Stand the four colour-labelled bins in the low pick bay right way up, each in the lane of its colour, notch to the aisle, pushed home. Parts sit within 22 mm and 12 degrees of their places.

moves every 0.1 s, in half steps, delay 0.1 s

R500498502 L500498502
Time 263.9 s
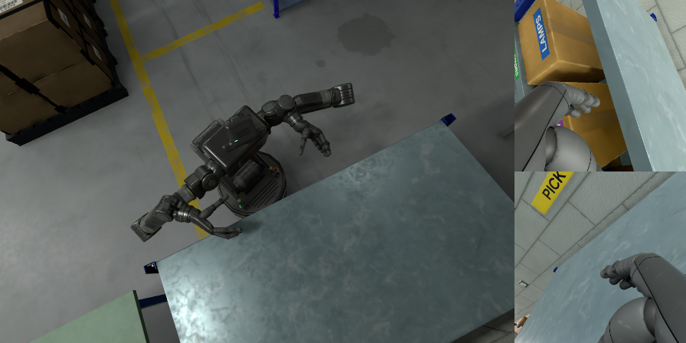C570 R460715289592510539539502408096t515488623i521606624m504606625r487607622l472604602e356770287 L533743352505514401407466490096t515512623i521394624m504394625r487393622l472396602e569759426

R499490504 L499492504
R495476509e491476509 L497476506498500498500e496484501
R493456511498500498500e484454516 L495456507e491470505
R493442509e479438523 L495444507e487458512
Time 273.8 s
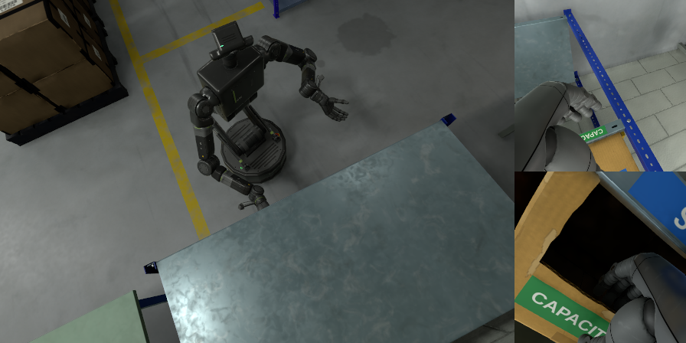C570 R482804295518408465542539418041t515516625i521576626m504569625r488570622l472590609e404824375 L584808440586483453485402508090t515505625i521401625m504401625r488400622l472401604e539817532

R501470496468500484500t500505500i500493500m500495500r500495500
R502472498468500484500t500505500i500493500m500495500r500495500
R500474500470500484500t500505500i500493500m500495500r500495500
R499478504474500485500t500505500i500493500m500495500r500495500
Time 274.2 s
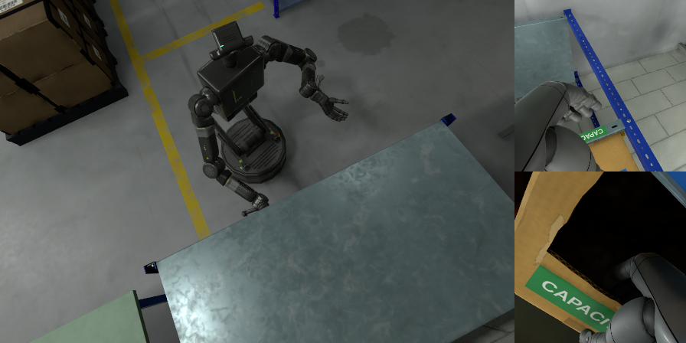C570 R482797295505401490545511411026t515523625i521566626m504562625r488564622l472590609e414820369 L584808440586483453485402508090t515505625i521401625m504401625r488400622l472401604e539817532

R497482508480498488500t500506500i500493500m500495500r500495500
R493488511489500493500t499506500i500493500m500495500r500495500
R491494511t499506500i500493500m500495500r500495500
R492498513498500500500t500505500i500493500m500499500r500495500
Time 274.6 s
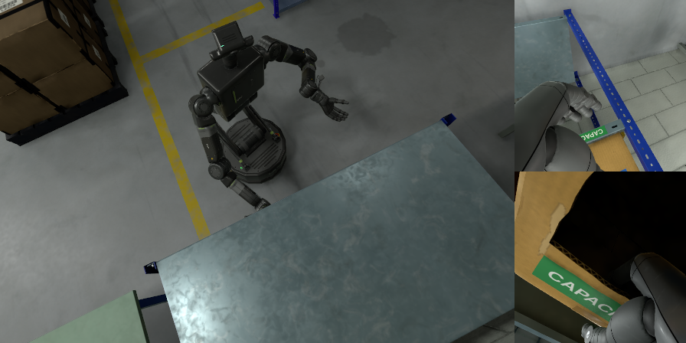C570 R481795297500400499546500411013t515530625i521558626m504557626r488558622l472590609e418818369 L584808440586483453485402508090t515505625i521401625m504401625r488400622l472401604e539817532

R490496517498500500500t500506499i500492499r500495500
R487492528498502498500t500506499i500494499r500495500
R483486538496504497500t500505500i500498499
R477482553494504497500t500500499i500498500m500499500r500496500
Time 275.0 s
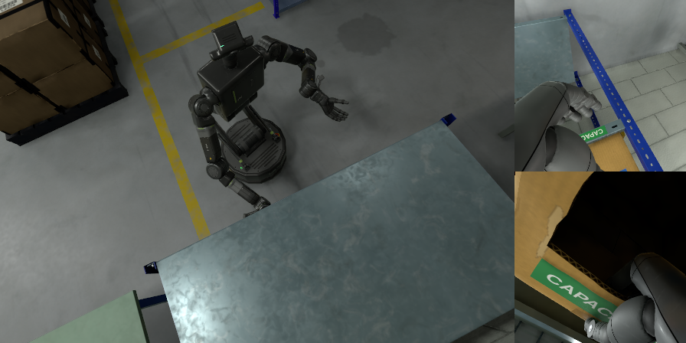C570 R479794302499400501545498411005t515535625i521552626m504557626r488552622l472590609e413820370 L584808440586483453485402508090t515505625i521401625m504401625r488400622l472401604e539817532

R472476568491506495500t501512496i499491497m500496498r500496500
R466474585489506495500t503524489i499484493m500492496r500496498l500499500
R462476600487506496500t504533484i498480490m500491495r501495497
R457478606487508496500r501495497l500498500
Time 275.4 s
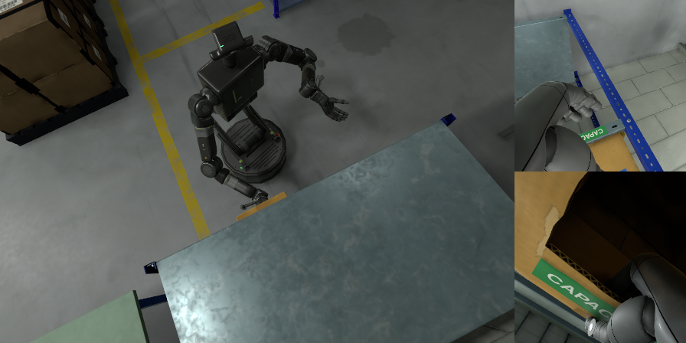C570 R474790316497400507542493409000t517536624i524550626m504552623r487550622l472589609e401825376 L584808440586483453485402508090t515505625i521401625m504401625r488400622l472401604e539817532

R457478608487508494500t502533484m500496499r501496498l500498501
R457478608487506494500l500497501
R458478610489506493500r500497499
R458478612489506493500l501500500
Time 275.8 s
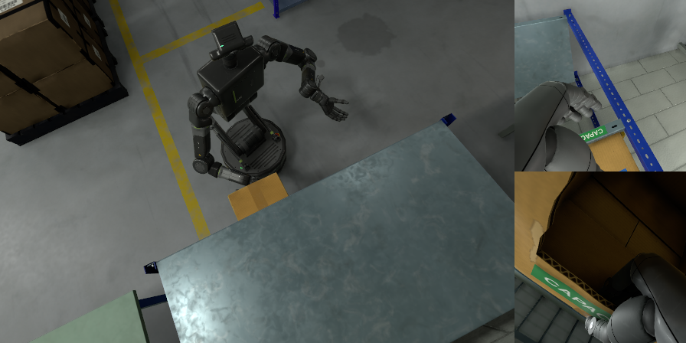C570 R463786342494401515536484408000t515536624i521550625m504550623r488549621l472586610e389828384 L584808440586482453485402508090t515505625i521401625m504401625r488400622l472401604e539817532

R460478610489506495500
R460480610490504497500
R460484610
R459484608
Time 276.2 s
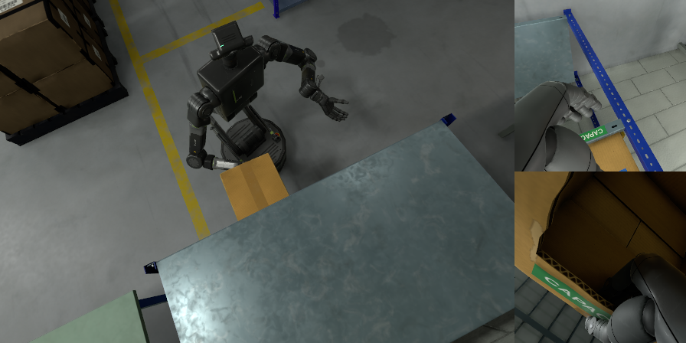C570 R456782363493402519533480408000t515536624i521550625m504550623r487549621l472588610e378829393 L584807440586482453485402508090t515505625i521401625m504401625r488400622l472401604e539817532

R462486602m501497498r501497499l500501500e462498535
R472488578496500497500e473498526
R482494551e484498516
R491496525
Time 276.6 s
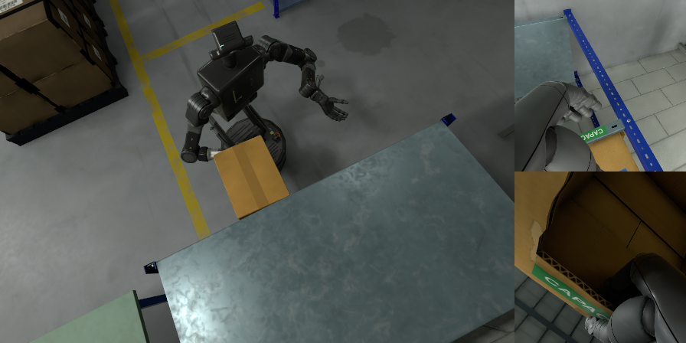C570 R448780381492402519533479408000t515536624i521550625m504550623r488549622l472588610e371829399 L583807440586482453485402509090t515505625i521401625m504401625r488400622l472401604e539817532

hold
hold
hold
hold
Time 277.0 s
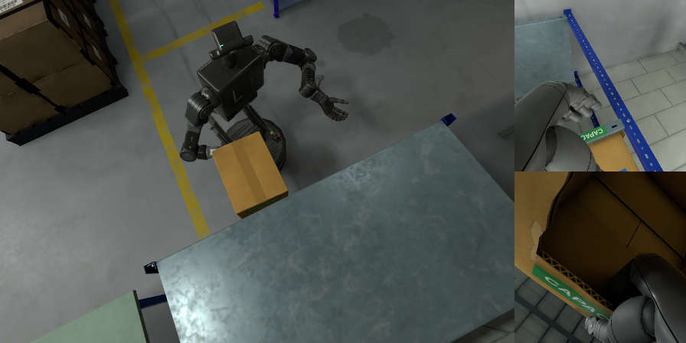C570 R448780383492402520533479408000t515536624i521550625m504550623r488549622l472588610e371829399 L584807440586482453485402508090t515505625i521401625m504401625r488400622l472401605e539817532

R500498500496500499500
B500505494
B500515483
B501527470
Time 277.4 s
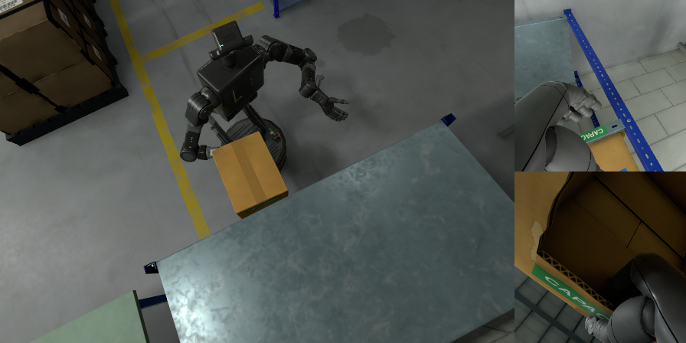C570 R447780383491403521532478408000t515536624i521551625m504550623r488548622l472588610e372829403 L583807438586482452484402508090t515505625i521401625m504401625r488400622l472401604e542817532

B501537460
B502546450
B503553441
B504558434
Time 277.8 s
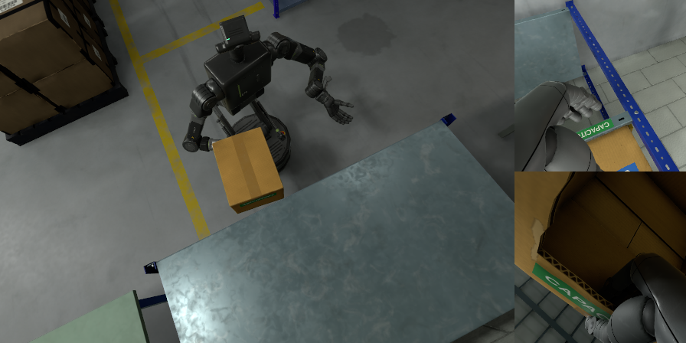C570 R449780397495403522517477404000t515536624i521550625m504550623r488548622l472588610e377829425 L593807430577482439486402511090t515505625i521401625m504401625r488400622l472401604e564817529

B504561431
B504563429
B504564428
B504562430
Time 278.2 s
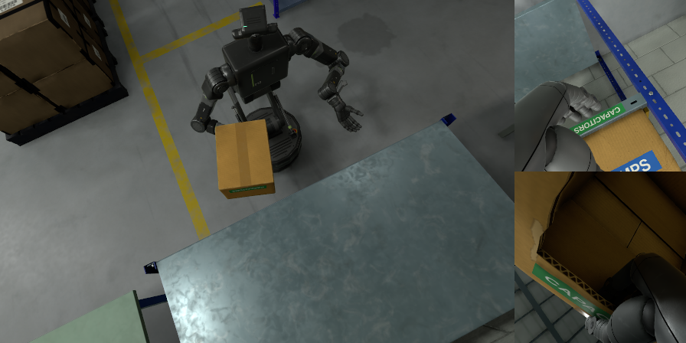C570 R455780413500403523496477403000t515536624i521550625m504550623r488549622l472588610e390829457 L602807415563482424489402514090t515505625i521401625m504401625r488400622l472401604e595817518

B504558435
B503553441
B502546449
B501537458
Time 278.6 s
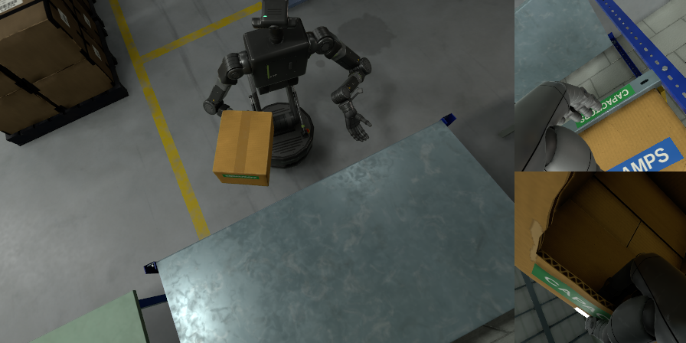C570 R463780426504403522479477405000t515536624i521551625m504550623r488549622l472588610e406829480 L608808402548483414492402515090t515505625i521401625m504401625r488400622l472401604e619817503

B501527469
B501516482
B500507493
hold
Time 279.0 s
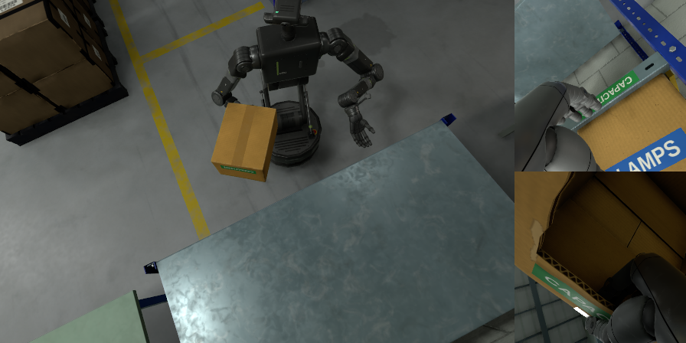C570 R466780430505403522473478406000t515536624i521550625m504550623r488549622l472588610e413829488 L609808396542482411493402516090t515505625i521401625m504401625r488400622l472401604e627817497

hold
hold
hold
hold
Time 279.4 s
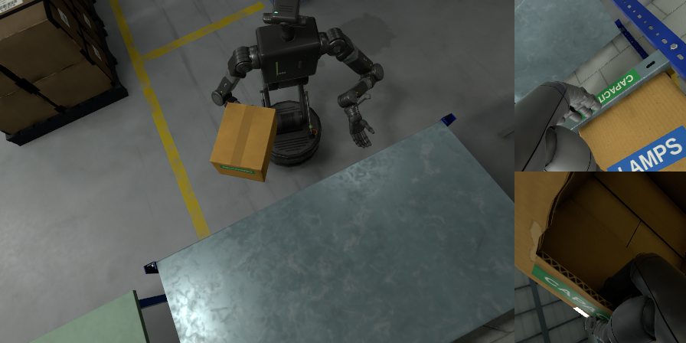C570 R465780430505403522473478406000t515536624i521551625m504550623r488549622l472588610e413829488 L608807396542482411492402516090t515505625i521401625m504401625r488400622l472401604e627817498

hold
hold
L504508485506500503500
L512518468515500508500
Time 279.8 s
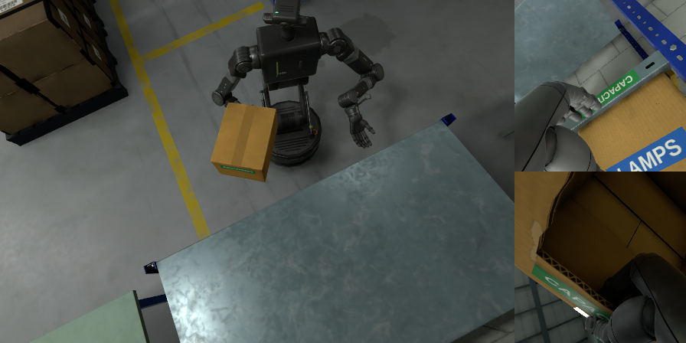C570 R465780430505403522473478406000t515536624i521551625m504550623r488549622l472588610e413829488 L609808396543484411493401514090t515505625i521401625m504401625r488400622l472401604e627817497

L521530447526500511500
L526538432532500514500
L527544426534500516500
L527544426537500518500e480492424
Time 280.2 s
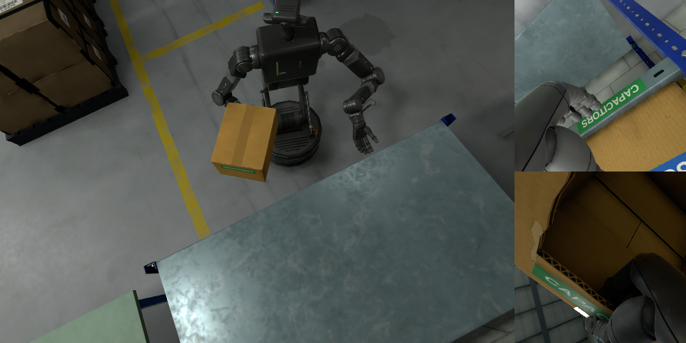C570 R465780430505403522473478406000t515536624i521550625m504550623r488549622l472588610e413829488 L614817383544507410503400494090t515505625i521401625m504401625r488400622l472401604e625815484

L527538430534500516500e476490422
L526528434532500514500
L521516447524500511500
L517502460513500508500
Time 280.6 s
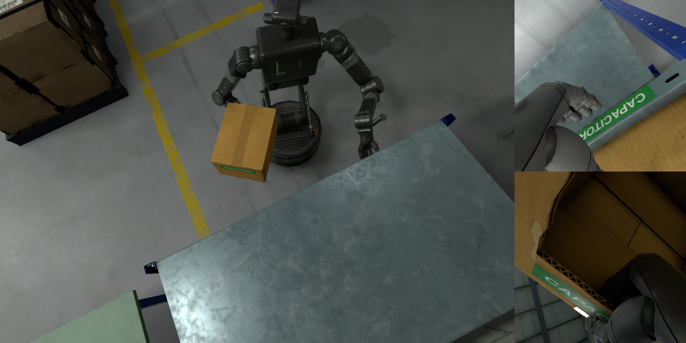C570 R465780430505403522473478406000t515536624i521551625m504550623r488549622l472588610e413829488 L619824370542529414512404473090t515505625i521401625m504401625r488400622l472401604e621812469

L513492474506500503500
L512480482
L510470483500500500500
L510460483496500499500
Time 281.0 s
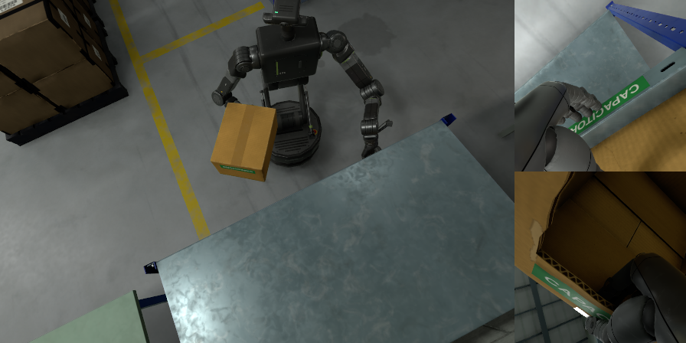C570 R465780430505403522473477406000t515536624i521551625m504550623r488549622l472588610e413829488 L621821366541533415514406470090t515505625i521401625m504401625r488400622l472401604e620810465

L513460478483500492500
L515468472470500486500
L516480470459500481500t500499500
L516486470453500476500e496528535
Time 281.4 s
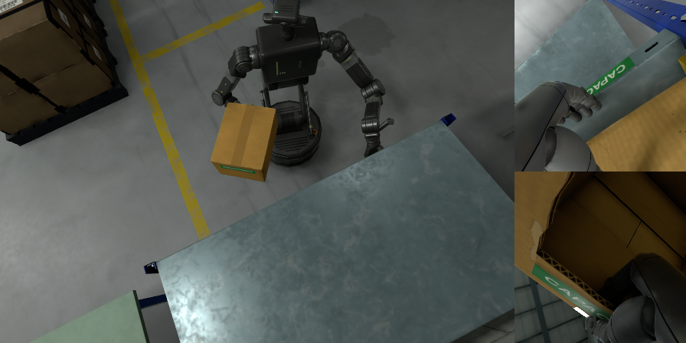C570 R465780430505403522473478406000t515536624i521551625m504550623r488549622l472588610e413829488 L623814362543516411507401486092t515508624i521401625m504401625r488400622l472401605e622810467

L517492472451500476500t500497500e488534536
L515496472449500476500t500496500
L515496472448500474500t500495501
L513496474451500476500t501494501
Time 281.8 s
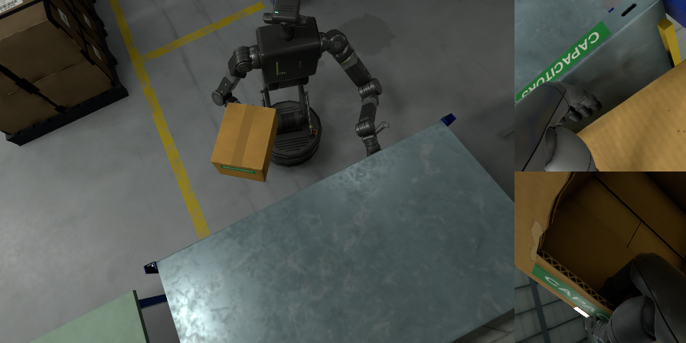C570 R465780430505403522473478406000t515536624i521551625m504550623r488549622l472588610e413829488 L626811356543475413489403522093t514509623i521401625m504401625r488400622l472401605e618818473

L510496481459500481500
L504498485470502486500t502493502
L503498492485502492500
Lt501493502
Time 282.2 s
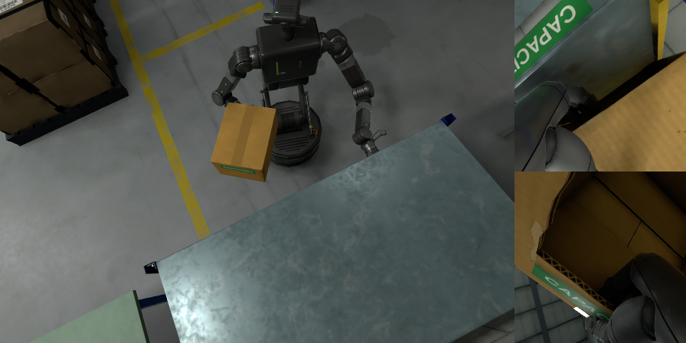C570 R465780430505403522473478406000t515536624i521551625m504550623r488549622l472588610e413829488 L628809352537447423477415547093t515508624i521401625m504401625r488400622l472401604e612823475

L502498500500500500500
Rt504533483r500496498 Lt500492502
hold
R500498498 Lt500495501i500504500m500503500r500503500l501515505
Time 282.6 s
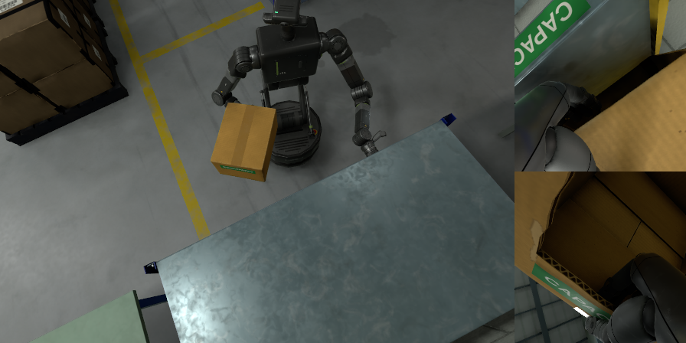C570 R465780430505403522473478406000t515536624i521551625m504550623r487548621l472588610e413829488 L628809353537447424477415548091t515507624i521401625m504401625r488400622l472401604e611823475

R493502493501500496500 L502492500498500500500t500498500i500506500m500505500r500505500l501517505
R484508486507498489500 L502486502494498499500t500499500m500505500r500505500
R473516475514496480500 L502484500487498494500i500505500m500505500r500505500l500507501
R461524465519494471500 L502486498481500490500i500506500m500505500r500505500l500504500
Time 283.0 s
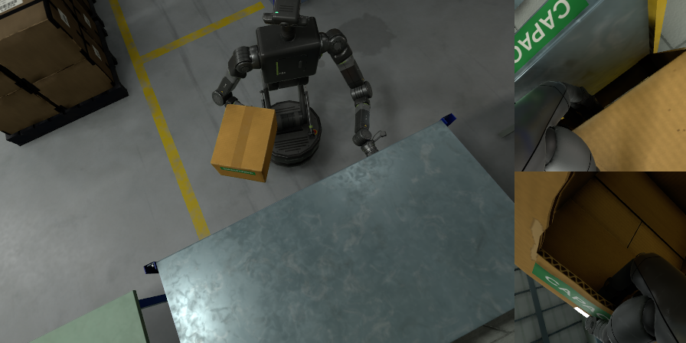C570 R463781428500402518473483405000t515536624i521551625m504550623r487548621l472588610e414829489 L628808353537444426475417551086t515507624i521407625m504406625r488405622l473417609e610824475

R450532456523494463500 L501486496476500489500i500506500m500505500r500505500l500499500
R441540449529494456500 L504486498472500487500i500506500m500505500r500505500
R441548451530494454500 L502488498472500487500i500506500m500505500r500505500
R444554455530494452500 L500488498474500487500i500506500m500505500r500505500e468510486
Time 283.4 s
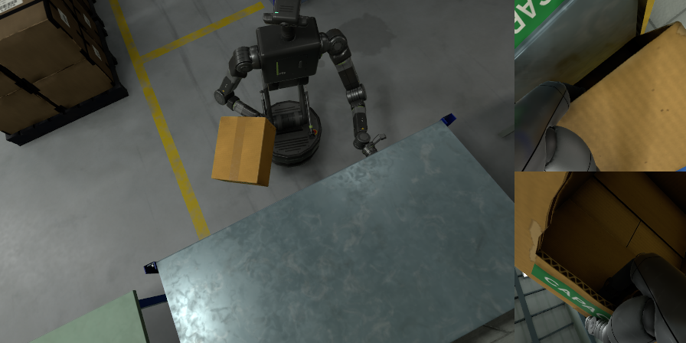C570 R449791416468405495476513404000t515536624i521550625m504550623r487549622l471588610e417831492 L628805352530427439468432566078t515506624i521415625m504412625r488412622l473417609e602828473

R451558462528494454500m500497499r502495498 L498476500478500489500i500505500m500505500r500505500l500499500e490498487
R456562467528494454500 L498468502481500490500i500505500m500505500r500505500e509492491
R461568475528496450500 L497470508483500492500i500505500m500505500r500505500
R463572478526498448500 L494482515485500494500i500505500m500505500r500505500l500499500
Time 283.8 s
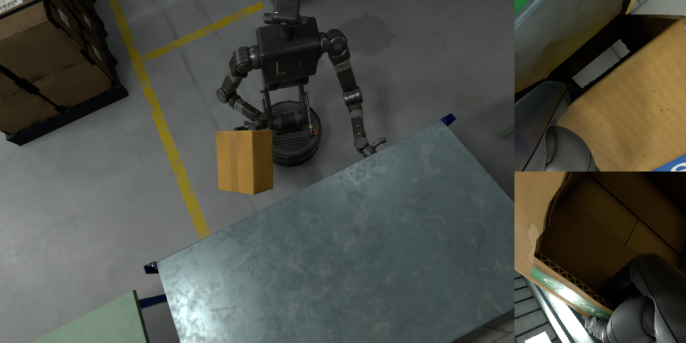C570 R440803408443421476487537408000t515536624i521550625m504551623r488549622l472588610e420833496 L628800353525417449464444574072t515506624i521421625m504418625r488417622l473416609e602828471

R468574484523498447500e514504516 L491486521485500494500i500505500m500505500r500505500
R473576491521498447500e510502515 L485490526487500494500i500505500m500505500r500505500
R479572497519500447500e512502517 L482492533487500494500i500505500m500505500r500505500
R484568502518502447500e514504516 L480494537487498494500i500505500m500505500r500505500
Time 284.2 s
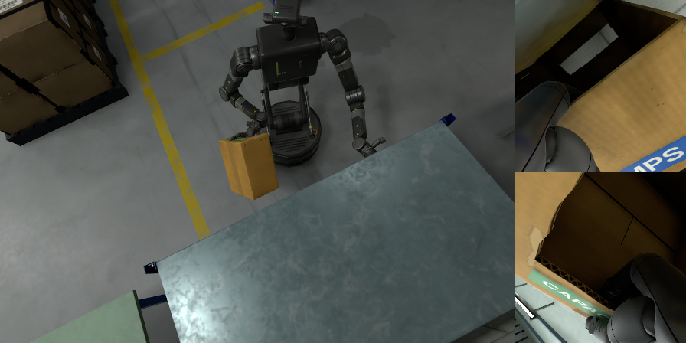C570 R432821405419454464506555417000t515536624i521550625m504551623r488551623l472588610e423833499 L625798357521412458462453579066t515506624i521427625m504424625r488423622l472415609e604828474

R491566505515502446500 L479494539487498494500i500505500m500505500r500505500
R495566509513504442500i498483492r501491495 L477496543487498494500i500505500m500505500r500505500
R499560510509504440500 L474494550487498492500i500505500m500505500r500505500
R503554512507506441500t505532484m500494497 L471494554487498492500i500505500m500505500r500505500
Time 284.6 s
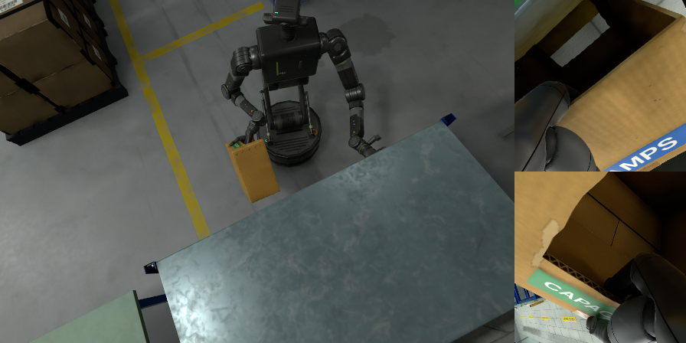C570 R430839406407499463529557423000t514537624i520550625m504552624r487553623l472588610e426834503 L620797368516407467458464583059t515506624i521434625m504431625r488430622l472415609e604829479

R509544511503506441500 L467496561485498492500i500505500m500505500r500505500
R513538508501508441500 L464496567483498492500i500505500m500505500r500505500
R517528506497508444500 L461496572483496490500i500505500m500505500r500505500
R519518504495508446500t506530485m501493496 L459496576483496490500i500505500m500505500r500505500
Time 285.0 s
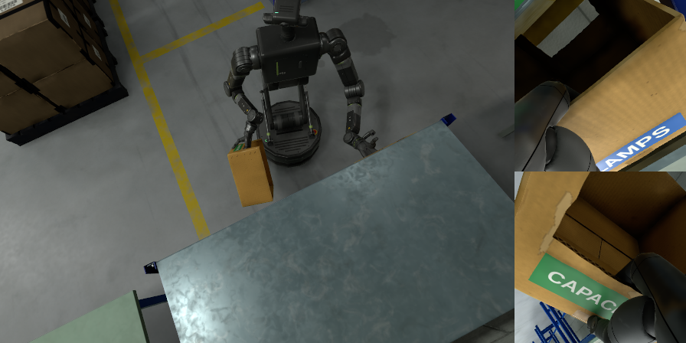C570 R433849408413537469546543422000t514537623i520550625m503553624r487554623l472588610e429835507 L612796382511403478455476586053t515506624i521439625m504437625r488437622l472415609e604832488

R520510499491508445500 L454496582483496490500i500501500m500505500r500505500
R522502497489508443500 L453496587483496492500i500499500m500505500r500505500
R523492493486510441500 L449498591483496492500m500505500r500505500
R523484489486510441500 L449498593483496490500m500505500r500505500
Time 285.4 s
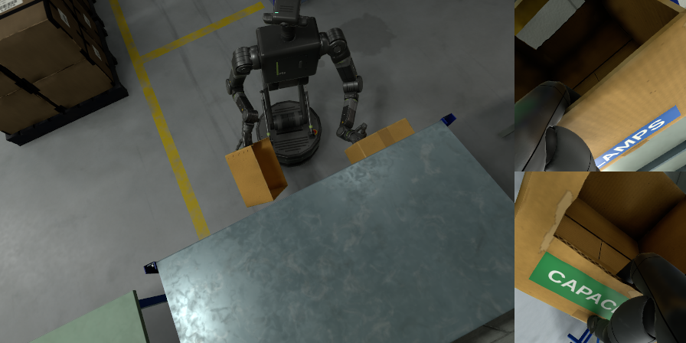C570 R438852408429564470553521418000t514537623i520551625m504553624r487553623l472588610e431834509 L603795398506401488452487586050t515506624i521440626m504442626r488442622l472415609e603834499

R520476485485510443500 L448498595481496490500t500491502i500505499m500501499r500504500
R518470484483510446500 L446498598479496491500t500476502i500512496m500504497r500503500
R516460482481510446500 L446500598479496491500t501463499i499518493m500507495l500501500
R514452480479510444500m501492496r502489494 L446500598480496488500t501468498i499518492m500510495
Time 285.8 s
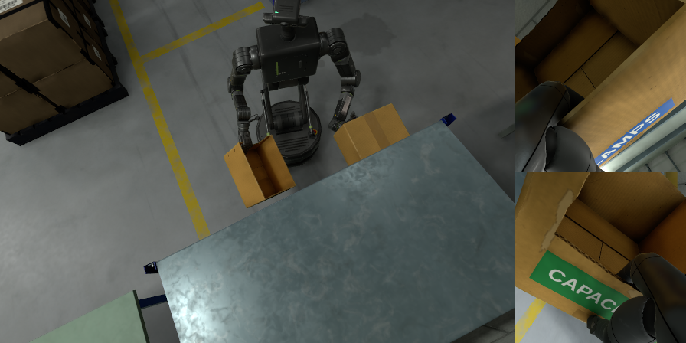C570 R443846404462586466548487413000t514537623i520551626m504553624r487553623l472588610e432835510 L590796422498400503449503586024t515485626i521446624m504447623r488447622l472415609e602834510

R511444478479510444500 L448498597481498490500t501481496i499519491m500507497r500502500
R507440477477510446500e512502498 L450500599481498490500t501481492i498523492m501512499r500506500l500501500
R505442477480508452500e513506494 L457500588483498492500i498519493m501509500
R504452481483506462500e512504497 L465500571487500494500t501483493i499518492
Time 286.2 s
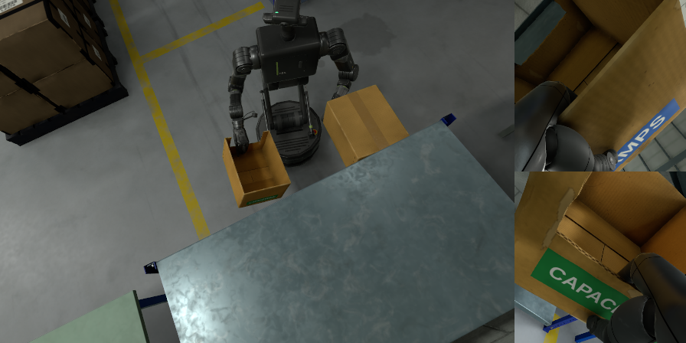C570 R446835399493589456532460414000t515537623i520551626m505552624r488551622l472588610e433835510 L579796442492401514448516584000t516472623i520457623m504459621r488452622l473417609e600833521

R502462486486504471500t506530485r501492496e510502497 L476500549489500495500t501478492i498518490l500501500
R501476490490504481500 L487500526491500495500t501476491
R501488494495502491500 L493498509t501475491i498516490m501504497
Ri499480490r501495497 L498498500l500501500
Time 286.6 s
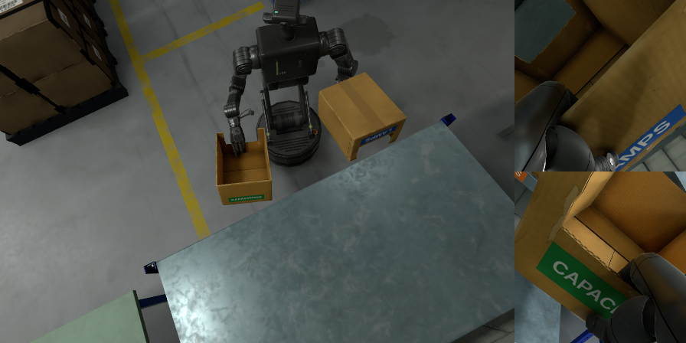C570 R447829397505587450523451416000t516537623i520552626m505551623r488548621l472588610e435836509 L575796450490402519449521583000t516473623i520458623m504459622r488453622l473418609e600832525

hold
R502498500498500498500
hold
Rt503529486m500494496r500497498 Lt500476491i498516491m501505497l500501500
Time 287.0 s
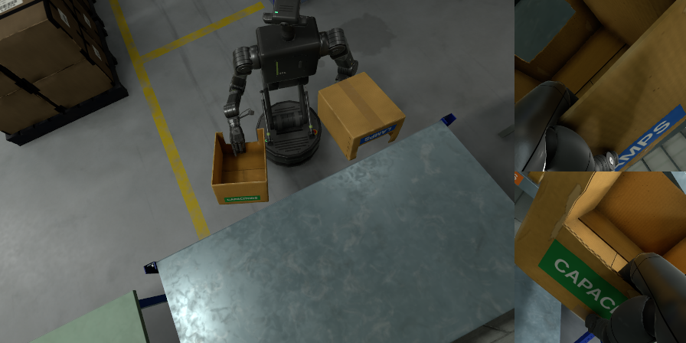C570 R447829397506587450522451416000t517537623i521552626m505551623r488549620l472588610e435836509 L575796450490402519449521583000t516472623i520458623m505459622r488453622l473418609e600832525

hold
hold
R500500498
R501500496 Lm501506496l500501500
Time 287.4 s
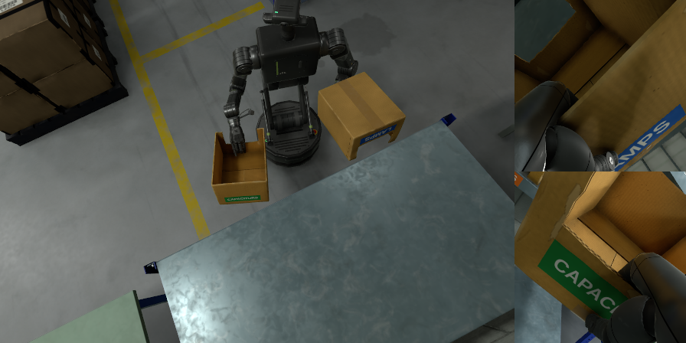C570 R447829397506587450522451416000t516537623i521552626m505551623r487549620l472588610e435836509 L575796450490402519449521583000t516472623i520458623m504459622r488453622l472419609e600832525

hold
hold
Li498515491m501507495l500501500
R500498500
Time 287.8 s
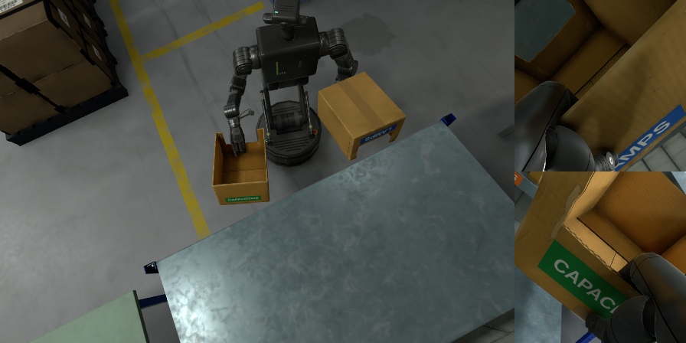C570 R447830397505587450522451416000t516537623i521552626m505551623r487549620l472588610e435836509 L575796450490402519449521583000t516472623i520458623m505459622r488453622l472420609e600832525

B499502501
Li498514492l500501500 B498508503
B496516507
Rt502529486m500493495r501497499 B493525510
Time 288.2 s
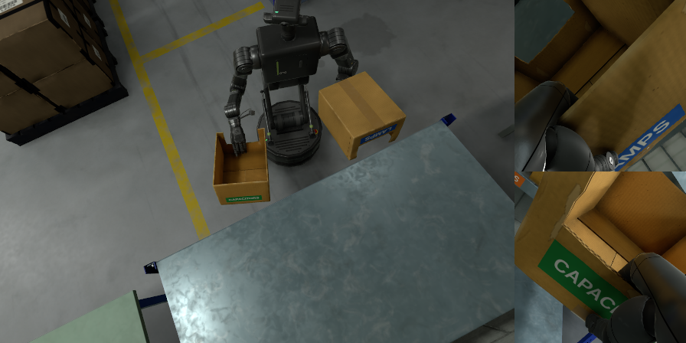C570 R451830397506587451523451416000t516537623i521552626m505551623r488549620l472588610e438836509 L578796452489402519448521583000t516472623i520457623m505459621r488453622l472421609e603832527

B490534514
Lt499476491m501508494l500501500 B488542517
B486549520
B484554521
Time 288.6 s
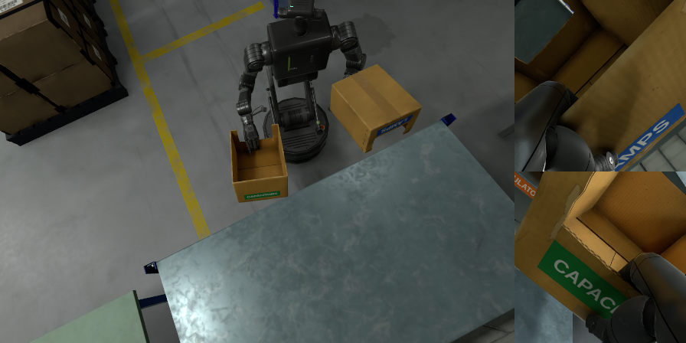C570 R477830403509587451528451418000t516537623i521552626m504551623r488549621l472588610e454836513 L601796465488402518443521579000t516472623i520457623m505459621r488453622l472422609e618832539

B483558523
Li498513493l500501500 B482561525
B480565527
B480566527
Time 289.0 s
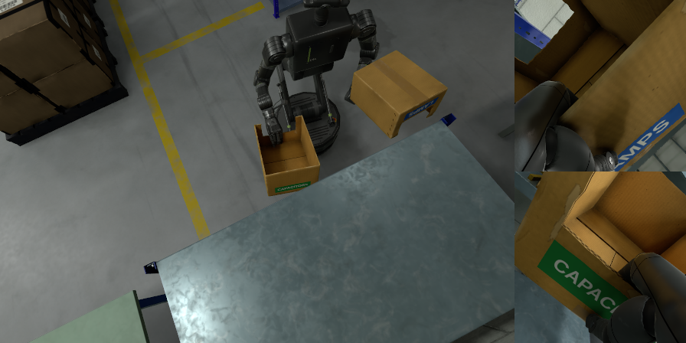C570 R510830413513587452534451420000t516537623i521552626m504551623r488549621l472588610e479836521 L630796484487402517437521575000t516472623i521457623m505459621r488453622l472423609e640832559

B480567528
Lm501509493l500501500 B480566527
R500498498498500500500 B480565526
B482562525
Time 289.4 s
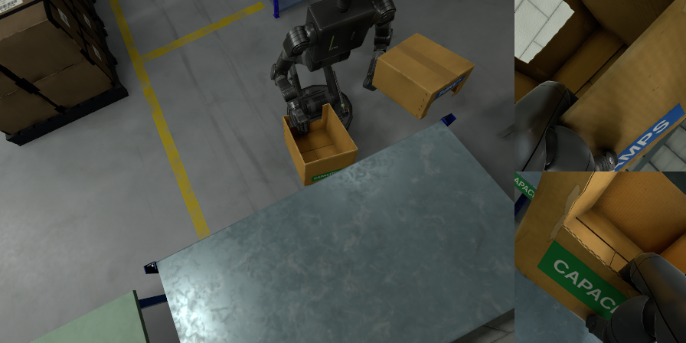C570 R545830426516587453541451423000t516537623i521552626m504551623r488549621l472588610e505836531 L658796507486402516431521569000t516472623i521457623m505460621r488453622l472424609e663832582

Rt501529487i498479490 B483557523
Li498513493m501510493l500501500 B485551521
B487545519
B489539516
